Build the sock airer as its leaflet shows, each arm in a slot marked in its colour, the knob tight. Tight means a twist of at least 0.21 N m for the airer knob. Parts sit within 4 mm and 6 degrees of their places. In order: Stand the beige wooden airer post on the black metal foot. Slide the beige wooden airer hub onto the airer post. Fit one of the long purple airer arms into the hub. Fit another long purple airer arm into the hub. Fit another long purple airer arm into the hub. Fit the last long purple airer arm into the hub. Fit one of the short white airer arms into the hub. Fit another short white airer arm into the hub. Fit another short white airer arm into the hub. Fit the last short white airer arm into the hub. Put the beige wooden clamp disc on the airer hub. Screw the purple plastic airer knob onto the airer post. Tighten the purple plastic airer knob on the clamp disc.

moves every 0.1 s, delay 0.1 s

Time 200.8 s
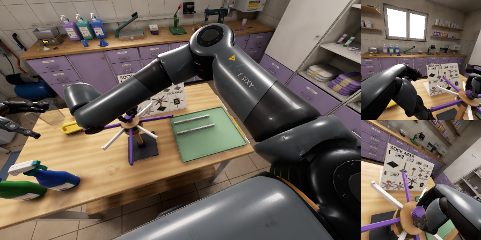C551 R445609339500600501548499588022t516526623i525566625m506564624r487542556e520535323 L382585317563572530527516405096t517513622i529394623m506393625r482393621e381573194 E480552

R500500500
hold
hold
hold
R501499500500499500500t502517495i499489497m500493497
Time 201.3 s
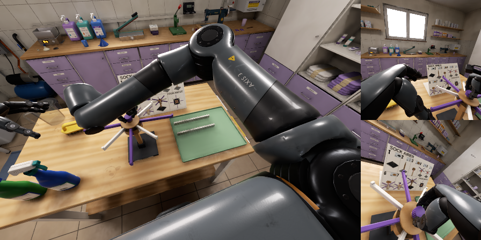C551 R445609340500600501548499588022t518526623i525566625m506563624r486543556e520535323 L382585317563572530527516405096t517513622i529394623m506393625r482393621e381573194 E480552

R501499500500497500500t499500500i500499500m500499500
R500500500500491500500t500499500i500501500m500501500e505494501
R500500500500484500500t500499500i500502500m500502500
R501500500500470500500t500499500i500502500m500503500
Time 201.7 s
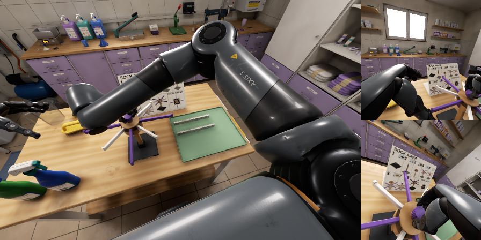C551 R445609340501600501531499595027t518523624i525568625m506565624r486543556e522533324 L382585317563572530527516405096t517513622i529394623m506393625r482393621e381573194 E480552

R501500500500456500500t500498500i500502500m500503500e536490510
R501501500500449500500t500493500i501508499m500509500r500499504
R501500500500447500500t500494500m500509500r500497506e544494508
R501500500499447500500t499497500i501505499r500498507
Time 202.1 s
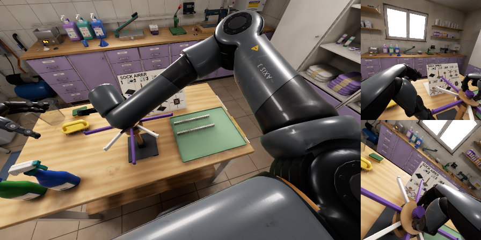C551 R445609340501600501467500594039t518518624i526574625m506572624r487542559e538530327 L382585317563572530527516405096t517513622i529394623m506393625r482393621e381573194 E480552

R500500501499447500500i500501500r500499506e539498503
R500500501500447501500r500500504e529493499
R500500500500449501500r500500503e515483495
R500500500499459500500
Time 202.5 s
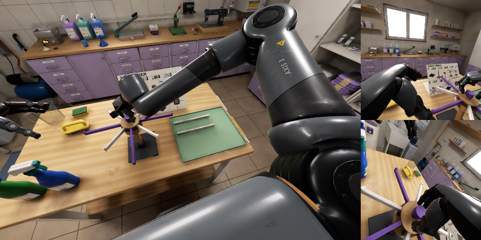C551 R445610339501600501411501545041t517518624i526575625m506575625r487541566e550526327 L382585317563572530527516405096t517513622i529394623m506393625r482393621e381573194 E480552

R499499501499469500500
R498499501500474501500
R498499501501475501500e499508503
R499499501501472500500e508535511
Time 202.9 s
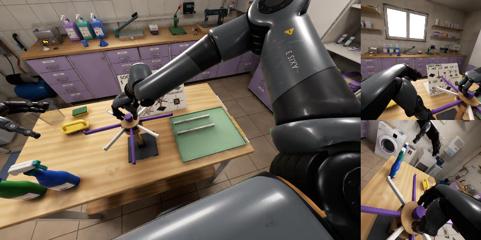C551 R445609340500600501400500504041t517518624i526575625m506575625r487541566e549523326 L382585317563572530527516405096t517513622i529394623m506393625r482393621e382573194 E480552

R501500501500468499500e508554514
R502500501499466499500e503557510
R501499501500460500500
R500499500500452500500
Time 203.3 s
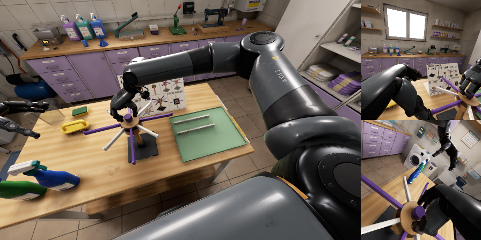C551 R445609340501600501411501454041t517518624i526575625m506575625r487541566e548544330 L382584317563572530527516405096t517513622i529394623m506393625r482393621e381573194 E480552

R498499499500448500500
R498500498500448499500e448514491
R499500499501453499500
R500500499501461499500
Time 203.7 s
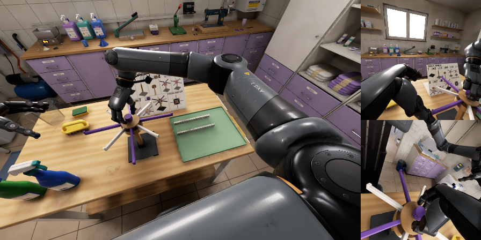C551 R445609340500600500465500406041t517518624i526575625m506575625r487541566e529552327 L382585317563572530527516405096t517513622i529394623m506393625r482393621e382573194 E480552

R501500499501476499500
hold
hold
R501500501501500500500
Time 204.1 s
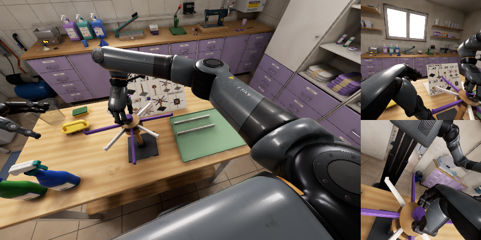C551 R445609340500600500485500401041t517518624i526575625m506575625r487541566e522553325 L382585317563572530527516405096t517513622i529394623m506393625r482393621e381573194 E480552

hold
hold
hold
hold
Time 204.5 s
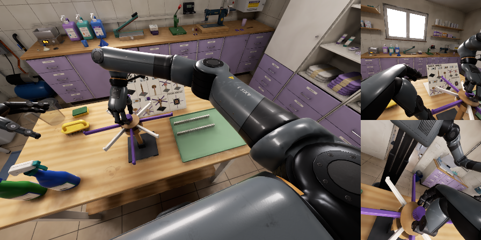C551 R445609340500600500485500401041t517518624i526575625m506575625r487541566e522552325 L382585317563572530527516405096t517513622i529394623m506393625r482393621e381573194 E480552

R499499500t500505500i500496500m500496500
Ri500495500m500495500
Rt500505500m500495500
Rt500504500i500495500m500495500
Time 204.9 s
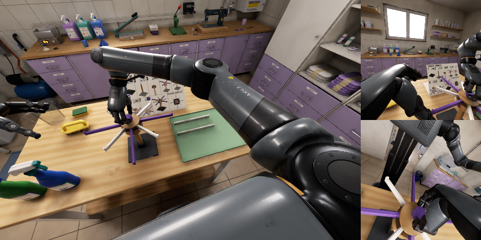C551 R445609340500600501485501401032t517523624i526571625m506570625r487541566e522552325 L382585317563572530527516405096t517513622i529394623m506393625r482393621e381573194 E480552

R500500500500502500500t500504500i500495500m500495500
R500500500500503500500t500504500i500495500m500495500
R501500500500507500500t500499500i500499500m500495500e508497503
R501500500500513500500m500495500 Le500502501
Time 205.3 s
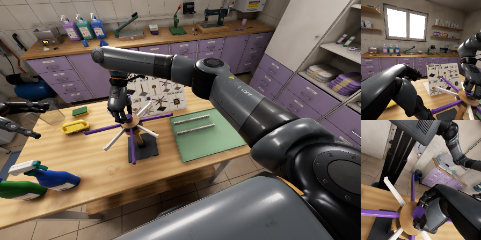C551 R445610340500600501480501402027t516524624i525568625m506566625r487541566e523553326 L382586317563572530527516405096t517513622i529394623m506393625r482393621e381574194 E480552

R501500501500523500500t501508498i500496499m500497499e527498509
R500500501500534500500t502522494i499490497m500493496r500500498
R500498501500544501500t503530491i499486496m500491495r500500497e547488511
R501499500500550501500t504530490i499483495m500489495
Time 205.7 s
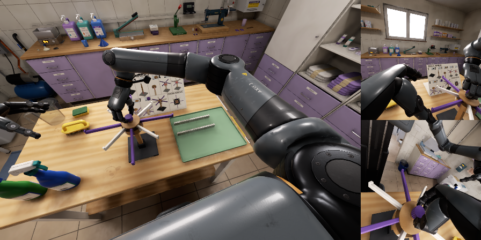C551 R445609340501600501438502422022t515527623i525567625m506563624r487541565e538550329 L382585317563572530527516405096t517513622i529394623m506393625r482393621e382574194 E480552

R502499500500549501500t506531488i498481494m500488495r500500497e544477503
R501499499500546501500t506532487i498480493m500487494r500500497e531466499
R500499499500542501500
R500499499500536501500r500500497
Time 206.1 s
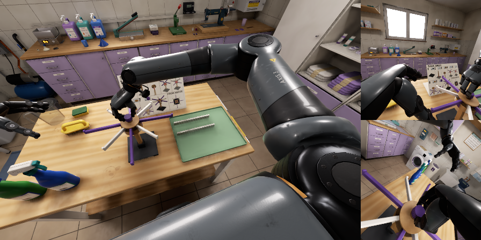C551 R445609340501600501402501479021t515528623i525568625m506563624r487541561e551537330 L382585317563572530527516405096t517513622i529394623m506393625r482393621e381574194 E480552

R500499499500532501500e502466493
R500500499500530500500
R501500499500532500500t507531487r500501498
R500500499500535500500
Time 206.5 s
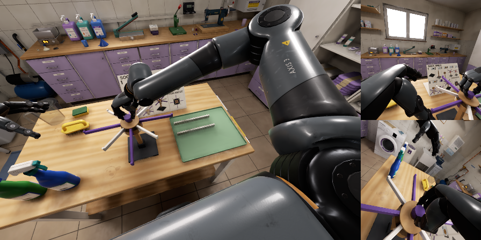C551 R445609340501600500405501532021t515528623i525568625m506563624r487541558e552528328 L382585317563572530527516405096t517513622i529394623m506393625r482393621e381574194 E480552

R500499500500538501500e498511503
R500499500500544501500r500501498
R499499500500551501500e475506501
R498499498500554500500
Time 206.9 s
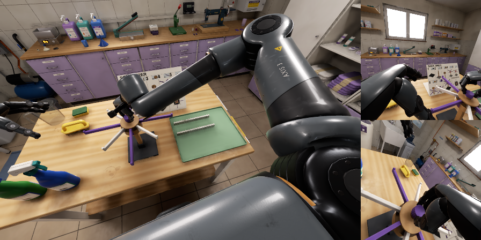C551 R445609340500600500438500578021t516528623i525568625m506563624r486542557e547532329 L382585317563572530527516405096t517513622i529394623m506393625r482393621e381574194 E480552

R499499498500555500500e457503496
R499499499500555500500
R500499499500554499500e453507490
R500499499500548499500
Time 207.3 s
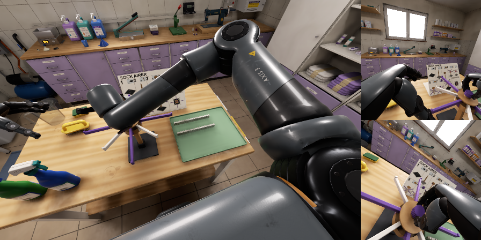C551 R445609340499600500513500599021t516528623i525568625m506563624r486542556e529535327 L382585317563572530527516405096t517513622i529394623m506393625r482393621e381574194 E480552

R500499499500538499500
R501499499500523499500
Rt506529489m500489495r500501500
Rt505522493i499484495m500492497
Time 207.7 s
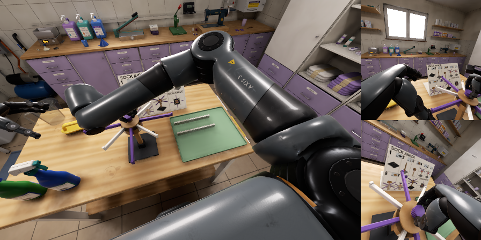C551 R445609340500600501548499588021t516528623i525568625m506563624r486543556e521538324 L382585317563572530527516405096t517513622i529394623m506393625r482393621e382574194 E480552

Rm500493497
hold
hold
R499499500500499500500t502513497i499491498m500496499
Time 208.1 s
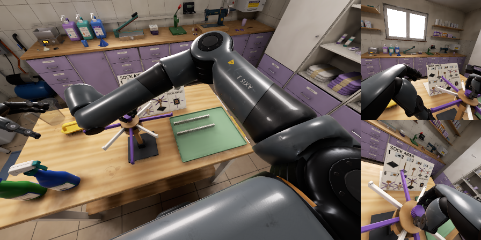C551 R445609339500600501547499588021t517528623i525568625m506563624r486543556e520538324 L382585317563572530527516405096t517513622i529394623m506393625r482393621e381574194 E480552

R500499500500497500500t500501500i500499500m500499500
R501499500500492500500t500499500i500501500m500501500
R501499500500484500500t500499500i500502500m500502500e511491503
R500500500500469500500t500499500i500502500m500502500
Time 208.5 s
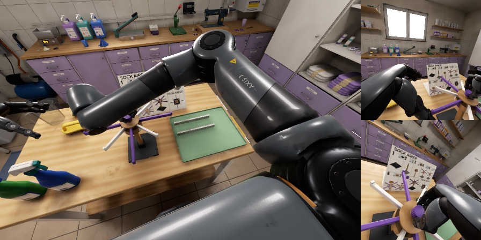C551 R445609340500600501536499593025t517525623i526570625m506564624r486543556e523536325 L382585317563572530527516405096t517513622i529394623m506393625r482393621e381574194 E480552

R500500500500456500500t500498500i500502500m500503500
R501500500500449500500t500492500i501507500m500510500r500499503e543492510
R501500500500448500500t500493500i501507499r500497506
R501501500499448500500t500495500i500503499r500497506e543496505
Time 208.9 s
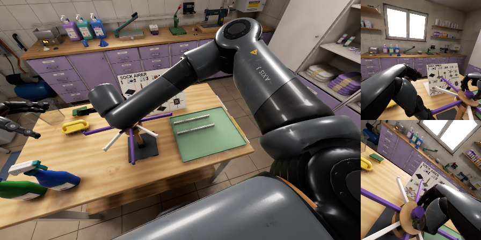C551 R445609340501600501467499594038t517520624i526576625m506572624r487542559e539533328 L382585317563572530527516405096t517513622i529394623m506393625r482393621e381574194 E480552

R501501500499447500500r500498507
R500500501500447500500i500498500e532495500
R500501500499449500500e516483496
R500500500499458501500r500500502
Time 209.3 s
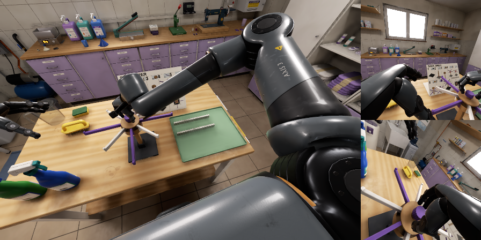C551 R445610339502600501410501544041t517518624i526575624m506575624r487540566e551529328 L382585317563572530527516405096t517513622i529394623m506393625r482393621e381574194 E480552

R499499501499467501500
R499499502500472500500
R499499502501472500500e500511503
R499500500500469500500e505537509
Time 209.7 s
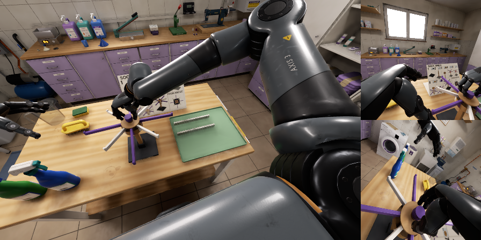C551 R445609340501600501400501500041t517518624i526575624m506575624r487540567e550527328 L382585317563572530527516405096t517513622i529394623m506393625r482393621e382574195 E480552

R501500500499466500500e505552510
R501499500500463500500e495553507
R501500501500457500500
R500501500500451499500
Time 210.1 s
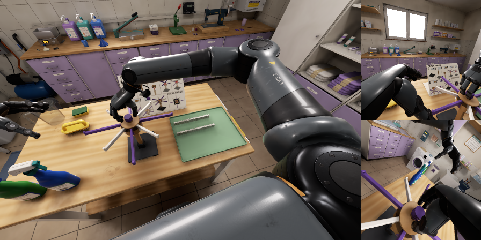C551 R445609340500600501415500448041t517518624i526575624m506575624r487540567e547547330 L382585317563572530527516405096t517513622i529394623m506393625r482393621e381573194 E480552

R499500499500448499500
R499500498500449499500e448507489
R499500499501456500500
R500499500501467500500
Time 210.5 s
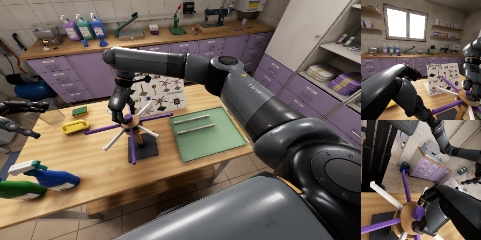C551 R445609340499600500476499403041t517518624i526575624m506575624r487540567e528553327 L382585317563572530527516405096t517513622i529394623m506393625r482393621e382574194 E480552

R501500500501482499500
hold
hold
hold
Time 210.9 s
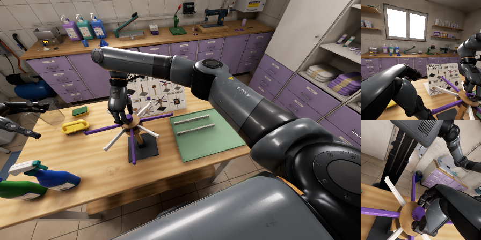C551 R445609340500600500486500401041t517518624i526575624m506575624r487540567e522553325 L382585317563572530527516405096t517513622i529394623m506393625r482393621e381574194 E480552

hold
hold
hold
hold
R501500500
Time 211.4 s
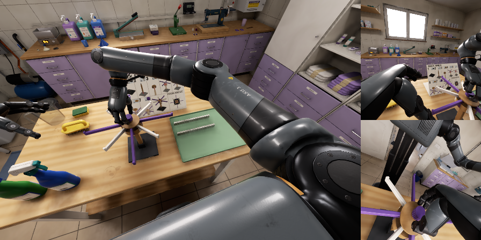C551 R445609340500600500486500401041t517518624i526575624m506575624r487540567e522553325 L382585317563572530527516405096t517513622i529394623m506393625r482393621e381574194 E480552

hold
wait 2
R501500499t500504500i500497500m500497500
Rt500505500i500496500m500496500
R501499499t500505500i500496500
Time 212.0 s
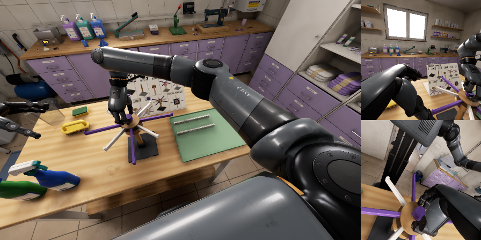C551 R445609340500600500485500401038t517519624i526574624m506573624r487540567e522553325 L382585317563572530527516405096t517513622i529394623m506393625r482393621e381574194 E480552

R500499499500501500500t500504500i500496500m500496500
R500500500500502500500t500504500i500496500m500496500
R500500500500503500500t500504500i500496500m500496500
R500500500500507500500t500504500i500496500m500496500
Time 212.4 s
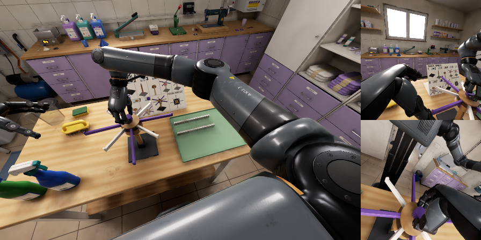C551 R445609339500600500483501401028t517524624i526569624m506568624r487540567e523553325 L382585317563572530527516405096t517513622i529394623m506393625r482393621e381574194 E480552

R500500500500513500500t500499500i500496500m500499500
R501500500500523500500t501506499i500498500m500498500e526495509
R501500500500533501500t502520494i499493498m500492497r500500498
R501499501500544501500t504533488i499488495m500487494r500500497
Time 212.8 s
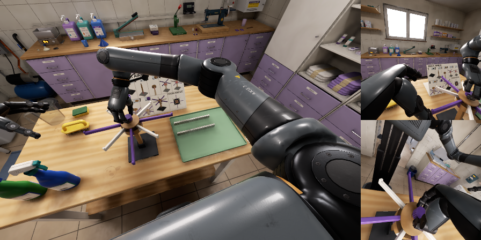C551 R445609339501600501459501409026t516525624i525566625m506567624r487540567e534551329 L382584317563572530527516405096t517513622i529394623m506393625r482393621e381574194 E480552

R501500501500551501500t504534486i499485494m500485493
R501499500500551501500t505533487i499483495m500483493r500500497e544476503
R500499499500549501500r500500497e529454498
R499499498500542501500e511441493
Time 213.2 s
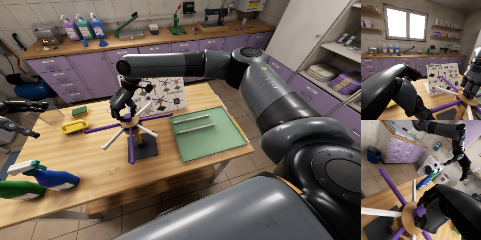C551 R445609340501600501406501467022t516528623i525566624m506567624r487540563e550541330 L382585317563572530527516405096t517513622i529394623m506393625r482393621e381574194 E480552

R500500499500534501500r500500497e498443489
R500500500500529500500
R501500500500527500500e497475492
R501500500500529500500r500501498
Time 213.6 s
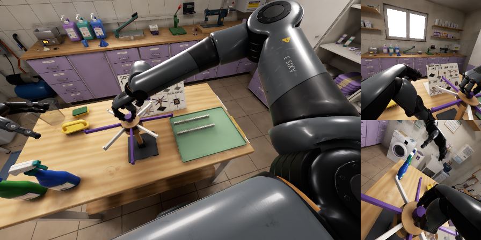C551 R445610340501600501400501507022t516528623i525566624m506567624r487540560e549523326 L382585317563572530527516405096t517513622i529394623m506393625r482393621e382574195 E480552

R501500500500532501500
R501500500500534501500
R500500500500539501500r500501498
R499500500500548500500e480508502
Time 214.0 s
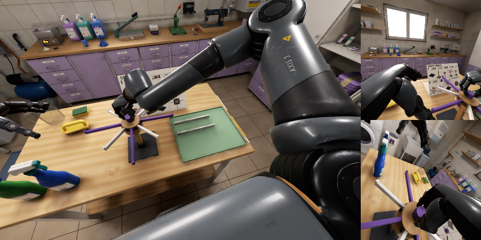C551 R445609339501600500415500552022t516528623i525566624m506567624r487541558e549528328 L382585317563572530527516405096t517513622i529394623m506393625r482393621e381574194 E480552

R499500499500553500500
R499500499500555500500e458502496
R499500499500555500500
R500500500500555500500
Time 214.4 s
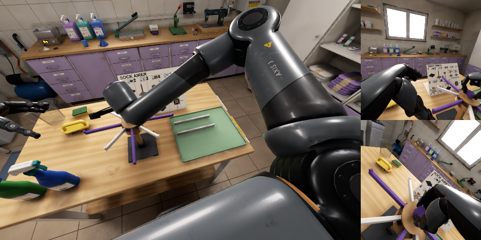C551 R445609339500600500475500597022t516528623i525566624m506567624r487542557e534529327 L382585317563572530527516405096t517513622i529394623m506393625r482393621e381574194 E480552

R501500499500551500500e457508489
R501499499500543499500
R500499499500529499500
hold
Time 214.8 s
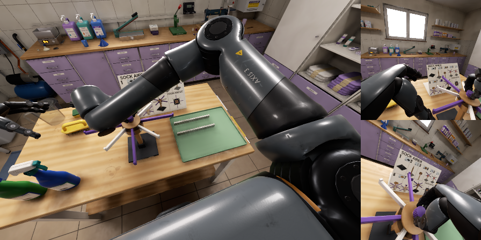C551 R446609339500600501542499591022t516528623i525566625m506567624r487542557e520533323 L382585317563572530527516405096t517513622i529394623m506393625r482393621e382574194 E480552

R501499499499503500500
hold
R501499500500500500500
hold
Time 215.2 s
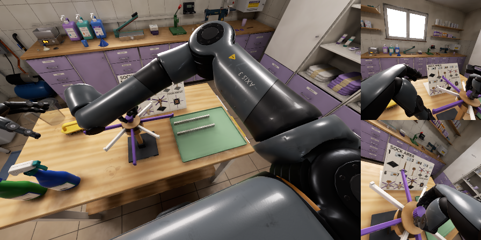C551 R445609339500600500548500588022t516528623i525566625m506567624r487542557e519533323 L382585317563572530527516405096t517513622i529394623m506393625r482393621e381574194 E480552

hold
hold
hold
R501499500500499500500t504524492i499488496m500488495r500501500
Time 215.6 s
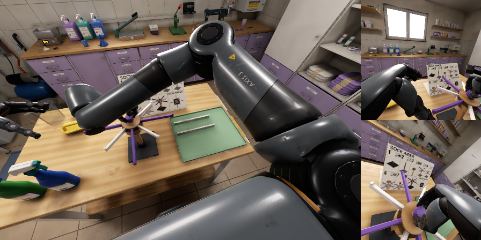C551 R445609339500600501547499588022t516528623i525566625m506567624r487542557e520533323 L382585317563572530527516405096t517513622i529394623m506393625r482393621e382574194 E480552

R501499500500497500500t501507498i500496499m500496499
R501499499500492500500t500499500i500501500m500501500r500499500
R500500499500484500500t499499500i500501500r500499500
R500500500500469500500t499499500i500502500m500502500
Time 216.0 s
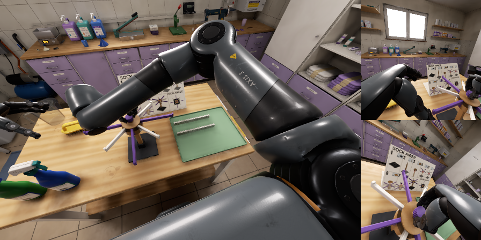C551 R445609339500600501540499592026t517525623i525568625m506568625r487542557e522533324 L382585317563572530527516405096t517513622i529394623m506393625r482393621e381574194 E480552

R501500500500456500500t499498500i500502500m500503500e535489509
R502500500500449500500t500494500i501506500m500507500r500500502
R502500501500447500500t500492500i501508500m500507500r500499505e545493508
R501501501499447500500t501494500i501506500m500504500r500498506
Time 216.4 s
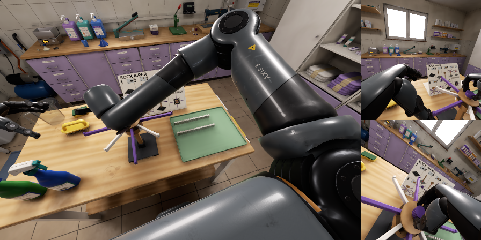C551 R445609339501600501476499597034t516522623i526572625m506573624r487541558e538529327 L382585317563572530527516405096t517513622i529394623m506393625r482393621e381573194 E480552

R500501500499448500500t500498500i500502500r500499506e538497503
R500501500500449500500i500499500r500500505
R500500500500450500500e518489497
R500500501499459500500r500500502e502478493
